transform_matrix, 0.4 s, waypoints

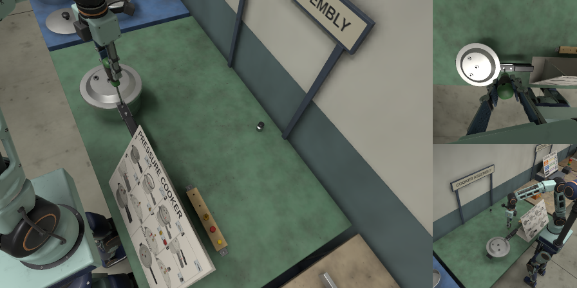R 320 342 1181, 0 0 -100, 29 -96 -1, 30. Base. Camera 246 -271 1767, 32 39 -86, 86 -49 10
matrix: 0.957 0.290 -0.005 0.320 0.290 -0.957 0.004 0.342 -0.003 -0.005 -1.000 1.181; gripper: 0.030
base: 0.000 0.000 0.000

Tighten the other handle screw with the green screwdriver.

matrix: 0.377 0.926 -0.005 0.321 0.926 -0.377 -0.002 0.338 -0.004 -0.004 -1.000 1.181; gripper: 0.021
